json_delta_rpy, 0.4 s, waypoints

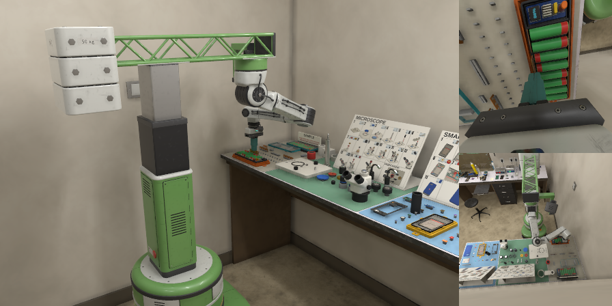R 595 371 61, 0 0 -100, -100 -3 0, 0. Base. Camera -643 -1448 671, 49 83 -28, 86 -51 -3

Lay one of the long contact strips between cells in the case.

{"arm": {"position": {"x": -2.8, "y": -0.2, "z": -8.0}}}
